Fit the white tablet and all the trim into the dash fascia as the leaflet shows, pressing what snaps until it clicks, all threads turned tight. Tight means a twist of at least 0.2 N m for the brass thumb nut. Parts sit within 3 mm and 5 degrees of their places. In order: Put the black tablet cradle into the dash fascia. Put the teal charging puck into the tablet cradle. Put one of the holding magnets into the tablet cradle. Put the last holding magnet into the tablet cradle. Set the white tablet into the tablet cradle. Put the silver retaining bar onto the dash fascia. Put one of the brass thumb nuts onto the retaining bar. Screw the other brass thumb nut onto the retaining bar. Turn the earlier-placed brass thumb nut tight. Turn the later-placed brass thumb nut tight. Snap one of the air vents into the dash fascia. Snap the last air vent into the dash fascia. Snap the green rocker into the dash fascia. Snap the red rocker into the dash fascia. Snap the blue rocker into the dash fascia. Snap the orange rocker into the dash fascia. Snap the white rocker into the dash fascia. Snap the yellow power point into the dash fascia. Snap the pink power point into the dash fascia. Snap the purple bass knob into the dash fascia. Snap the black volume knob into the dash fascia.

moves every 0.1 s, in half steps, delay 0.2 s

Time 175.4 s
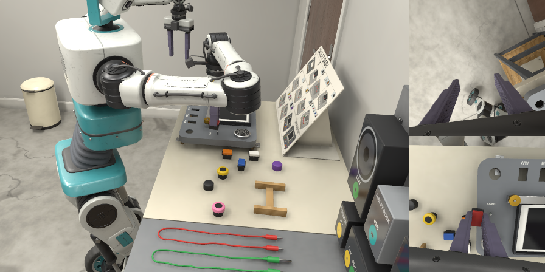C532 R510652525499600499521501598020e525590452 L473648664500600500590500457070e399585653

R472490620501492499500
R471490619503492500500
R472488618503492500500
R473488619503494500500
R474494616503494500500
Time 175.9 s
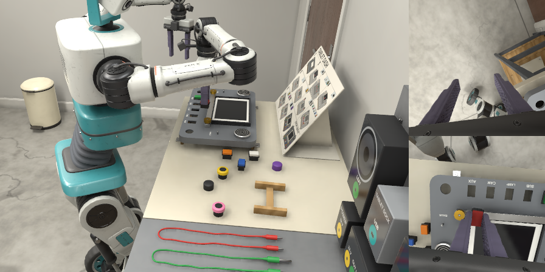C532 R502650558499600499515501599020e524588487 L473648664500600500590500457070e399585653

R475504612504492499500
R482522590503494497500
R490544558
R497548530503498500500
R501536510
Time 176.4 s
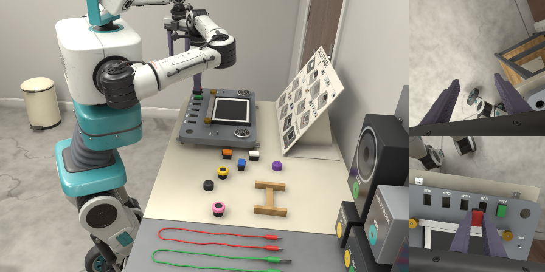C532 R495655585500600499510501599020e513590511 L473648664500600500590500457070e399585653

R501520501
hold
hold
hold
R501512499
R501524499
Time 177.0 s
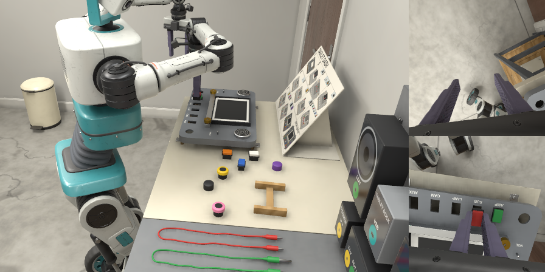C532 R495659585499600500510500600020e512593512 L473648664500600500590500457070e399585653

R501526499
R500520500
R500516500
R500512500
hold
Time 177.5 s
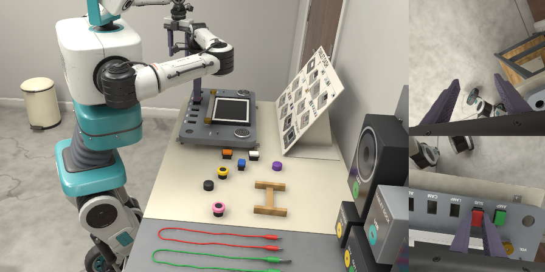C532 R496664585499600500510500600020e513596512 L473648664500600500590500457070e399585653

hold
hold
R500510500
R500520500
R500524500
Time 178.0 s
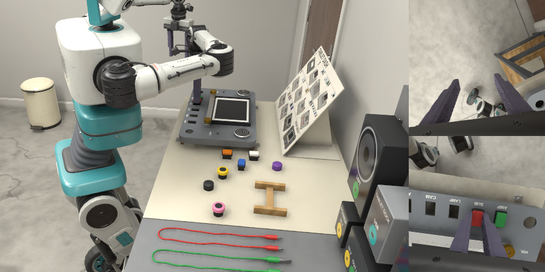C532 R496666585499600500510500600020e513597512 L473648664500600500590500457070e399585653

R500524500
R500530500
R501538499
R501540499
R501538499
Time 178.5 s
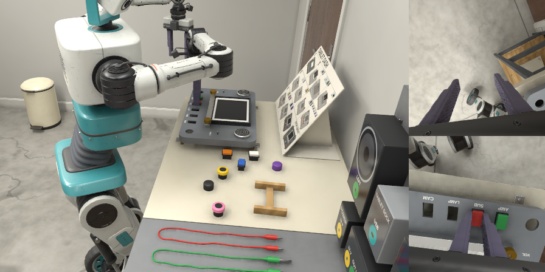C532 R495668585500600501510499600020e513598512 L473648664500600500590500457070e399584653

R501530499
R500520500
R500510500
R500500500
R500498500
hold
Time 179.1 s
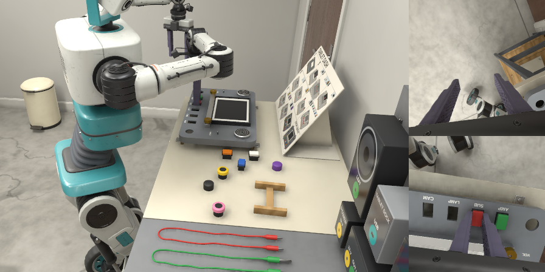C532 R495668585500600500510500600020e513598512 L473648664500600500590500457070e399585653

hold
hold
R500498500500500500515
hold
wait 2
R500500500
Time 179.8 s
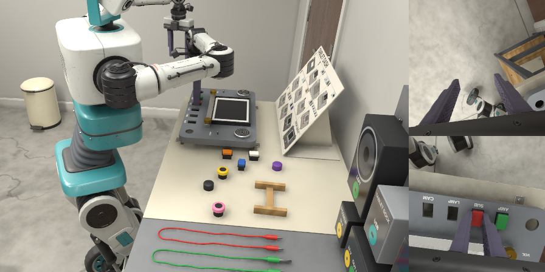C532 R496668585500600501510499600028e513597512 L473648664500600500590500457070e399585653

hold
R500496500
R502480496499502499500
R505462487499506499500
R516450461499520501500
R530448432500536503500
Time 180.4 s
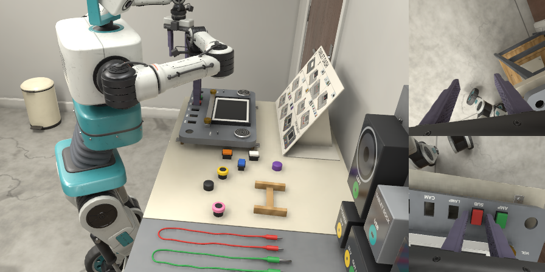C532 R496664585500600500511500599035e513595511 L473648664500600500590500457070e399585653

R543468404500548500500e547474406
R549490388500556500500
R552500382499560501500
R551500381499562501500
R551502381499562501500
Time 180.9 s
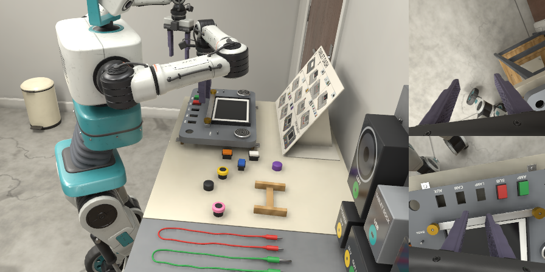C532 R506656561500600501550499587035e525590484 L473648664500600500590500457070e399585653

R551502381497562503500
R552502379497562503500
R552502379497560500500e483496377
R551502381497560500500
R551502383499560501500
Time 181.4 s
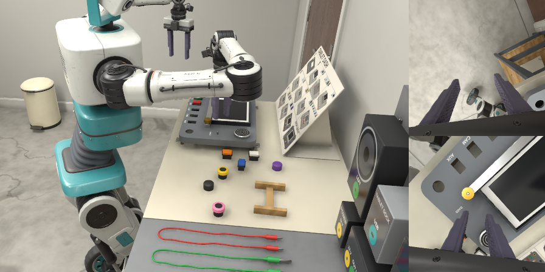C532 R520656528499600501590500544035e525590449 L473648664500600500590500457070e399585653

R549512388499558501500
R543524399497552500500
R530542429497536500500
R517556460499520499500
R509548483499508499500
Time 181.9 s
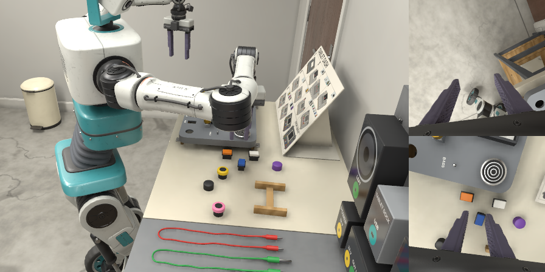C532 R532659498499600501600501492035e514594424 L473648664500600500590500457070e399585653

R502530496
R500512500
hold
R501500501
hold
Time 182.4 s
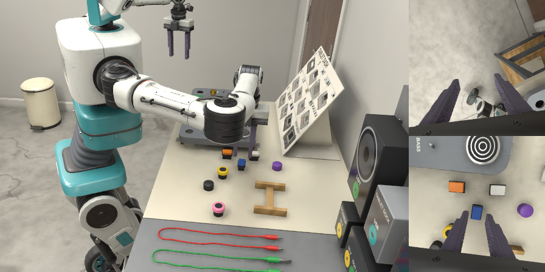C532 R534668494500600500599500486035e513597422 L473648664500600500590500457070e399585653

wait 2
R499518501
R497536500
R499536499
R500528500500502500500
R500516500
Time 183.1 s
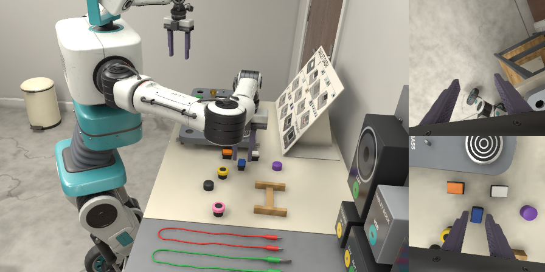C532 R534674494500600500599501486035e513599423 L473648664500600500590500457070e399585653

hold
hold
hold
R500498500500500500465
hold
hold
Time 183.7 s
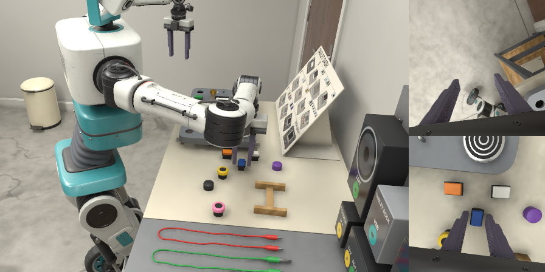C532 R534676494499600500599501485035e514600423 L473648664500600500590500457070e399585653

hold
hold
hold
R500490500
R500468500e500482500 Le500502500
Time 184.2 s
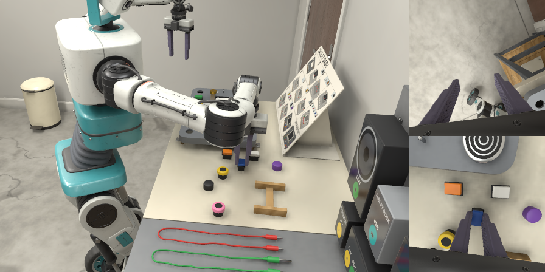C532 R534676494499600500599501485020e514600423 L473648664500600500590500457070e399585653

R495444507500504500500
R489424518500510500500
R475424541499526501500
R456440570499546501500
R442460594500562500500
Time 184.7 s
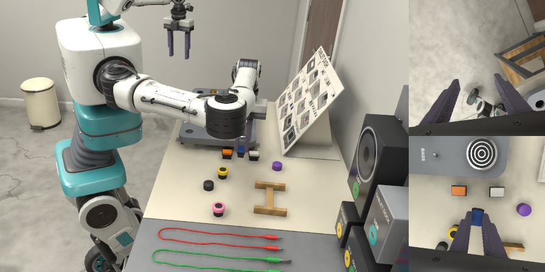C532 R531660499500600500597500475020e515594426 L473648664500600500590500457070e399585653

R434474606500570500500e538466598
R431480609500572500500
R431482609500574500500
R431482609503574500500
R433482610503574500500
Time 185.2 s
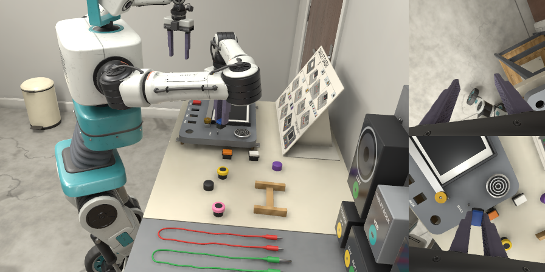C532 R513652528500600499562499422020e525585454 L473648664500600500590500457070e399585653

R434486609503572500500
R433492607503572500500
R444510589503560500500
R462538559500540500500
R480550532501524501500
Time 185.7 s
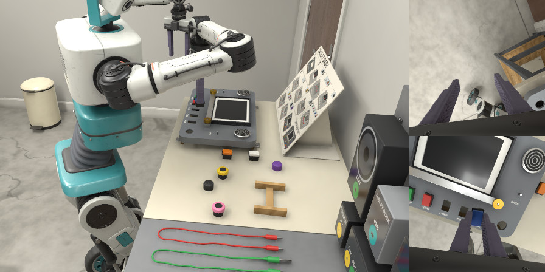C532 R496650556500600499501499400020e522580486 L473648664500600500590500457070e399585653

R494538511
R499520501
R500508500
hold
hold
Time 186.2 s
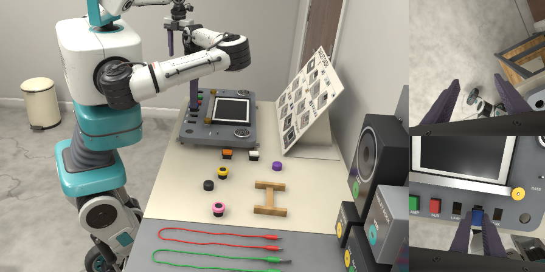C532 R493659561500600500491500400020e522584491 L473648664500600500590500457070e399585653

hold
R500512497500502500500
R499524496
R500524497
R500520497
R499516499
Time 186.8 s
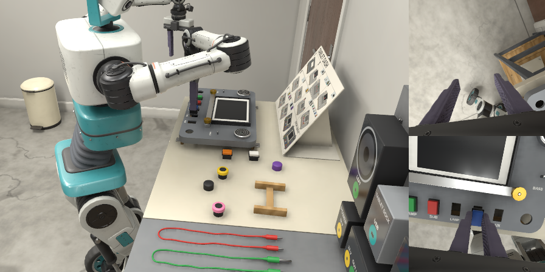C532 R493662560500600500490500401020e522586491 L473648664500600500590500457070e399585653

R500512500
hold
hold
R500500500499500499500
hold
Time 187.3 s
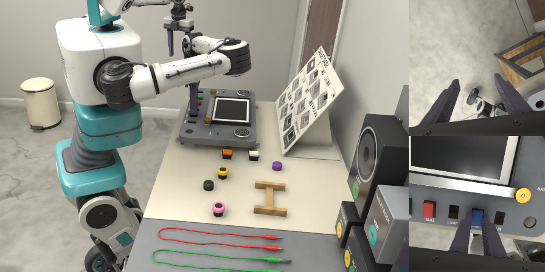C532 R493665560500600500490500401020e522587491 L473648664500600500590500457070e399585653

hold
R500510500e500496500
R500518500
R500522500
R500522500
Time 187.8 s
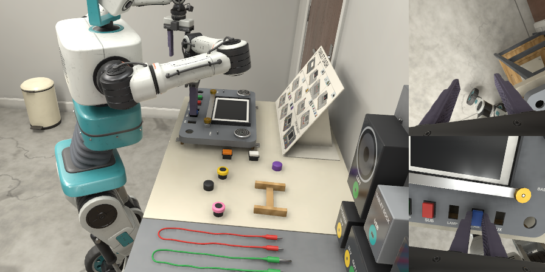C532 R493667560500600500490500401020e522587492 L473648664500600500590500457070e399585653

R500530500
R500536497
R500536497
hold
R500528497
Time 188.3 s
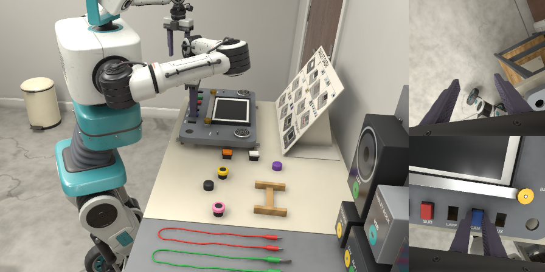C532 R493668560500600500490500401020e522587492 L473648664500600500590500457070e399585653

R500520497
R500510497
R499500499
R499498499
hold
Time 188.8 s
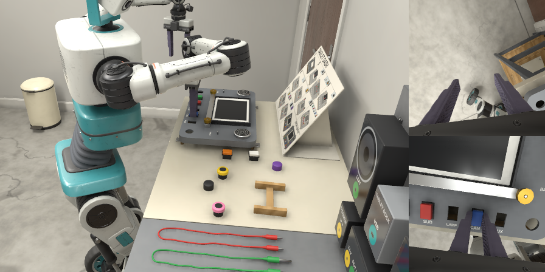C532 R493668560500600500490500401020e522587492 L473648664500600500590500457070e399585653

hold
hold
R499498499500500500525
hold
hold
hold
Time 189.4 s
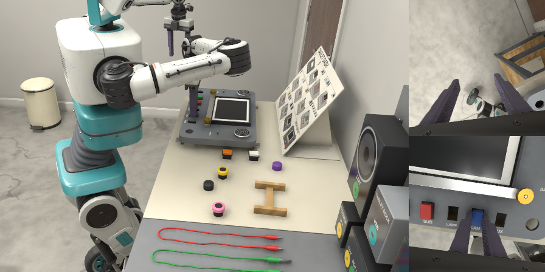C532 R493668560500600500490500401020e522587492 L473648664500600500590500457070e399585653

hold
hold
R503498500
R503482497500498500500
R506464492500492500500
R517452471500474500500
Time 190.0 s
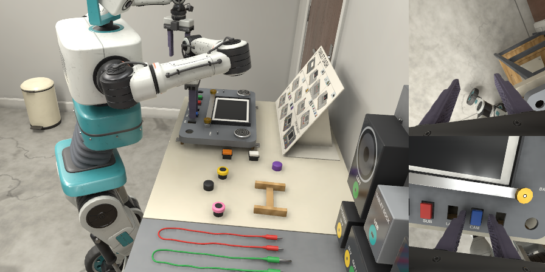C532 R493667560500600500490500400045e522586491 L473648664500600500590500457070e399585653

R532448446500452500500
R546464423500432500500
R555488409499418501500
R558500404497414500500
R558500404497412500500
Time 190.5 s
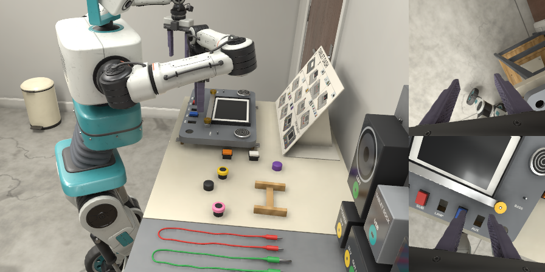C532 R501656546500600501532501405045e526584471 L473648664500600500590500457070e399585653

R558500404499412499500
R557504405500412500500
R552518409497418500500
R546532420497428500500
R532546446497450500500e483520445
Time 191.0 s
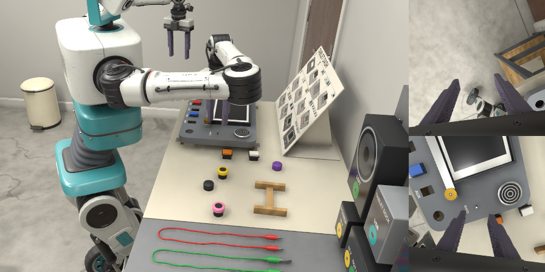C532 R517656519500600501592500460045e523590442 L473648664500600500590500457070e399585653

R518554473499474499500e491514476
R508542490499488499500e499514496
R501524499
R499510501
hold
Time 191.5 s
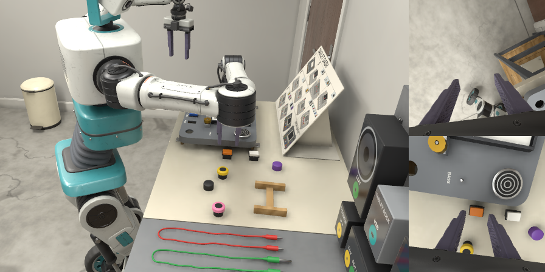C532 R523668509500600500600500492045e520595434 L473648664500600500590500457070e399585653

hold
hold
R501518501501500501500
R500536503
R499536501
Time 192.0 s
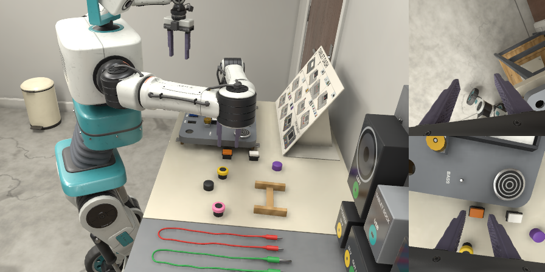C532 R523670509500600500600500492045e520596434 L473648664500600500590500457070e399585653

R500526500
R500514500
hold
hold
hold
